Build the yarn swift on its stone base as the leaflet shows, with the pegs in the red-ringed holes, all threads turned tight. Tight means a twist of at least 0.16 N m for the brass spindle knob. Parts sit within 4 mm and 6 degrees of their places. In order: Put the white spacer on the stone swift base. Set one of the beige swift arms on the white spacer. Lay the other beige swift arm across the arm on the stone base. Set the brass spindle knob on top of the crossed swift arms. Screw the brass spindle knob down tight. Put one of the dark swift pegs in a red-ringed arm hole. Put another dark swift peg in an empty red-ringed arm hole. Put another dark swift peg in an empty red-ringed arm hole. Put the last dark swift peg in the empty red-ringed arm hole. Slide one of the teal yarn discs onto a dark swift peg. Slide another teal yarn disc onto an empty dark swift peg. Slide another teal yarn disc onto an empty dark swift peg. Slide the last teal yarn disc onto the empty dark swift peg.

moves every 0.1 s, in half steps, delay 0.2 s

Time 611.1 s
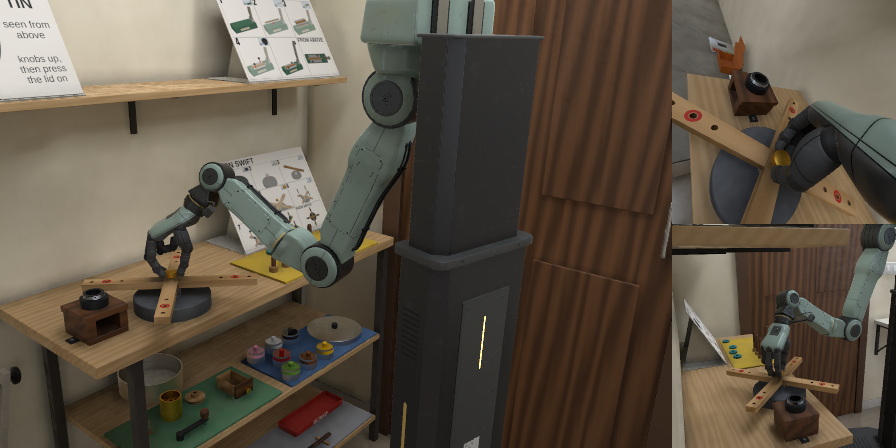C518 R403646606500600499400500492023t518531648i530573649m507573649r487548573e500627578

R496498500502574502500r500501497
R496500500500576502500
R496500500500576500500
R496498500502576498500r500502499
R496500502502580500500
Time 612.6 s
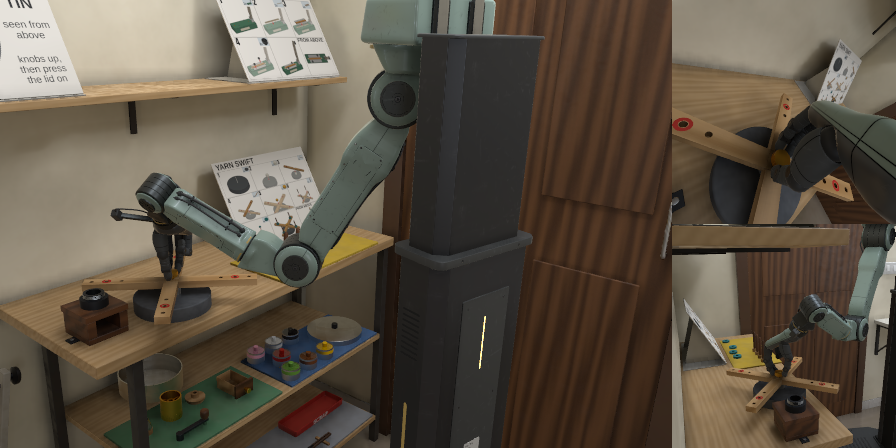C518 R403646607500600500504500600023t518531648i530573649m508574649r487552568e485622566

R496500500500496500500t500499500i500501500m500501500
R496500500500492500500
R498500500500480500500t500500499i500502500m500501500
R498500498500468500500m500501500
R498500498498446500500t500497500i500504500m500504500
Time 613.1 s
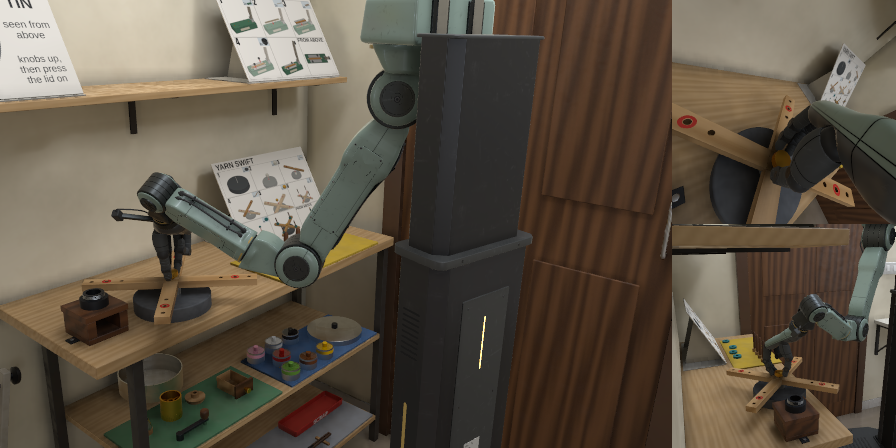C518 R403646607500600500498500600027t518528649i530574649m508576650r487552568e486622566

R500500498498426500500t500496500m500504499
R502500498500420502500t500497500
R500500498500422502500t501501500i500504500m500504500r500498505
R500500498500426502500t501503501i500504501r500497508
R500500498500426502500t502504501i500504501r500497508
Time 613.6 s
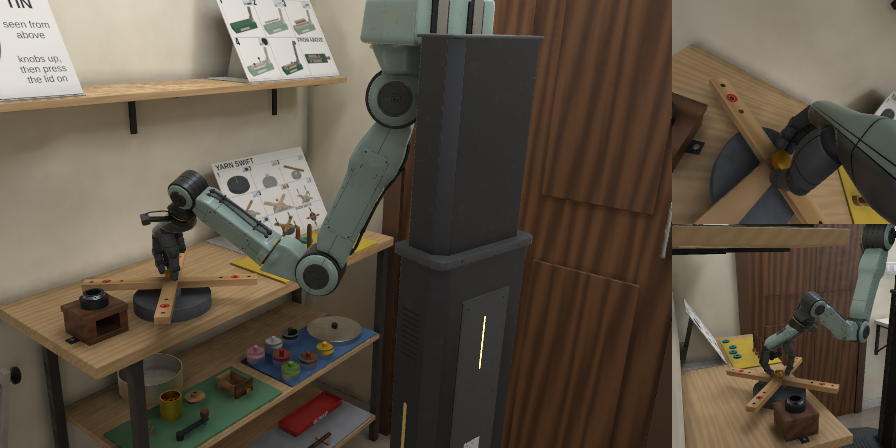C518 R402646607501600500441500580035t518525648i530578649m508580649r487552568e497627568

R502500498498426500500t501502500r500499506
R502500498498428500500
R500500500498428502500t500501499
R500500500498426502500t500502500
R502500500498424500500
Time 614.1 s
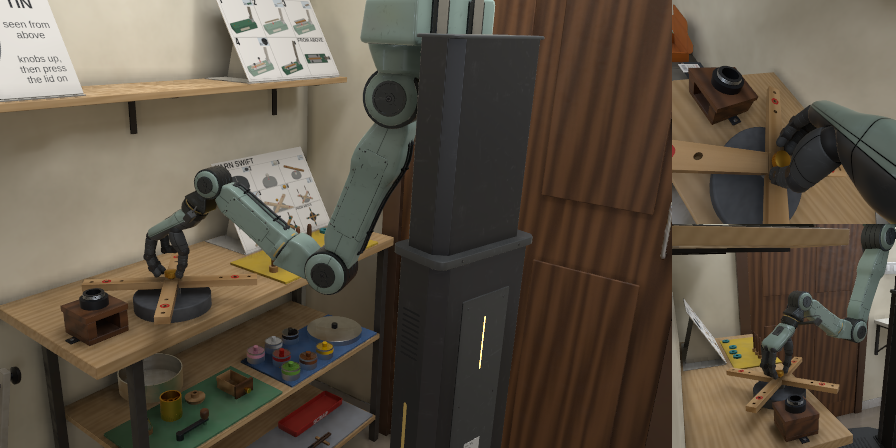C518 R402646606500600501403500522035t519528649i530582650m508583650r487549578e503629573

R502500500498422500500
R502500500498420500500
R502498500500416498500
R502498500500422498500i500497500m501498500r500500502
R500498500498438500500t499501500i500495500m501496500
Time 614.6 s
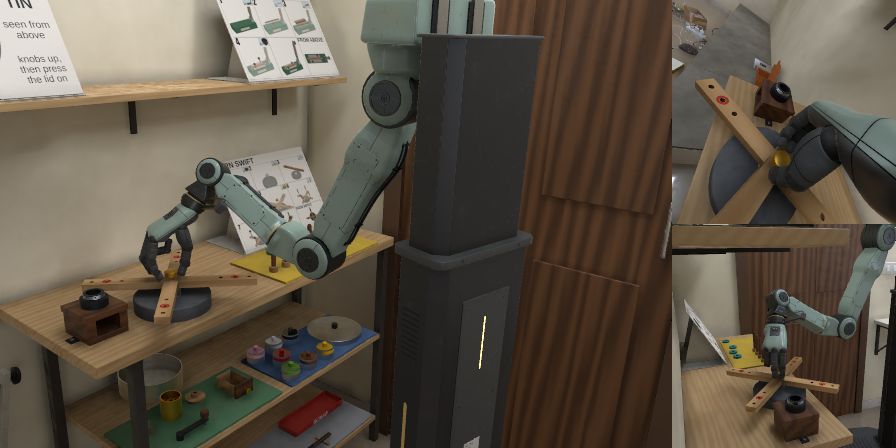C518 R403646605500600501414500450035t520528649i530583650m508583650r487549578e495624583

R500498500498460498500i500495500m500496500
R500498500498484498500i500495500m500495500
R500500500498508498500t499504499i500499500m499500500
R500500500500528500500t500510498i500497499m500498499r500500498
R500500500500550500500t500518496i499495498m500495498r500500496
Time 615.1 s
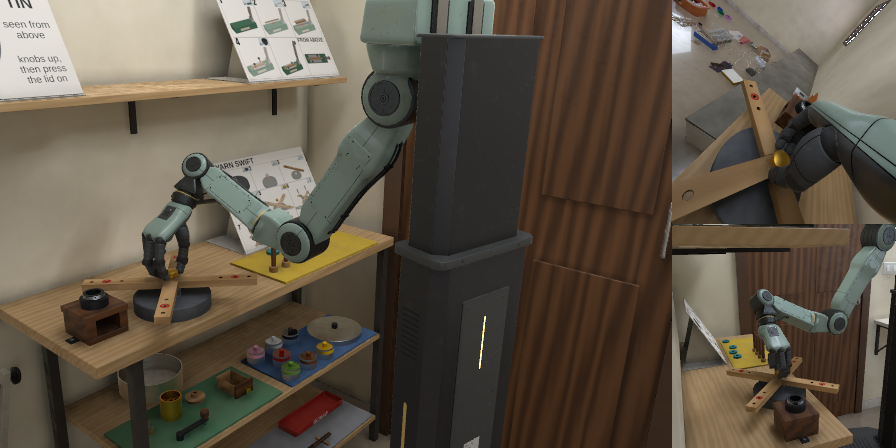C518 R403646605500600500439500421030t520527649i530576650m508577650r487549580e486617590

R498500498500570500500t502524494i499492497m500492497
R496500498500582500500r500500496
R494500498500584500500t503523494i499491498m499493498r500500497
R494500498500582502500t503522494r500500497
R494500498502578502500i499492498r500501497
